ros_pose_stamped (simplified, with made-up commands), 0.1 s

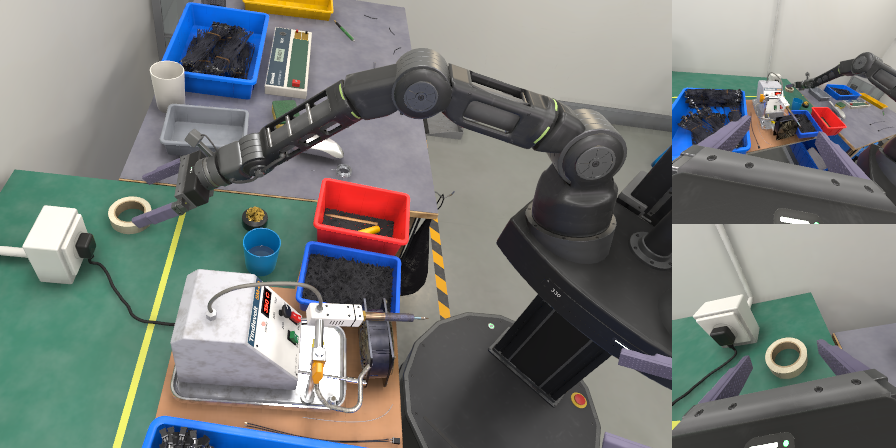R 595 -780 816, 65 -54 -53, -64 -77 0, 110. L 430 55 1083, 24 -89 -39, -96 -27 2, 110. Camera 897 -75 1618, -53 -39 -75, -71 69 15
right_pose: {position: {x: 0.5955, y: -0.7796, z: 0.8161}, orientation: {x: 0.822, y: -0.299, z: 0.455, w: 0.165}}
right_gripper: {position: 0.1100}
left_pose: {position: {x: 0.4300, y: 0.0549, z: 1.0830}, orientation: {x: 0.669, y: -0.497, z: 0.436, w: 0.340}}
left_gripper: {position: 0.1100}

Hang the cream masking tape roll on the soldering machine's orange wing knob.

right_pose: {position: {x: 0.6070, y: -0.7886, z: 0.8014}, orientation: {x: 0.822, y: -0.299, z: 0.455, w: 0.165}}
left_pose: {position: {x: 0.4302, y: 0.0548, z: 1.0830}, orientation: {x: 0.668, y: -0.497, z: 0.436, w: 0.340}}
